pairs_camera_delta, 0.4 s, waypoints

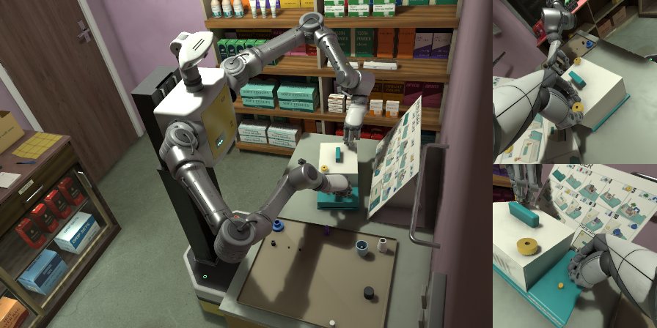R 342 108 1497, 24 51 83, 96 -23 -13, 0, tips 18 48 132, 25 59 134, 7 57 131, -11 47 61. L 416 -95 1599, 17 74 65, 41 -65 64, 18, tips 16 -35 133, 26 -71 135, 7 -69 134, -11 -44 69. Base. Camera 1168, -18 -74 -65

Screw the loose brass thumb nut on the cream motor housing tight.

R: position x=-1 y=+8 z=+6 rotation rx=+0.3 ry=-0.3 rz=+0.7 thumb thumb_x=-1 thumb_y=+0 thumb_z=-1 index index_x=-1 index_y=-2 index_z=-1 middle middle_x=+0 middle_y=+1 middle_z=+2 ring ring_x=+0 ring_y=-1 ring_z=+0 | L: position x=+1 y=+2 z=-1 rotation rx=+7.5 ry=+32.5 rz=+28.0 grip=-16 thumb thumb_x=+0 thumb_y=-9 thumb_z=-2 index index_x=-1 index_y=+6 index_z=-1 middle middle_x=+0 middle_y=+6 middle_z=-1 ring ring_x=+0 ring_y=+0 ring_z=-4 | base forward=+0 left=+0 turn_left=+0.0
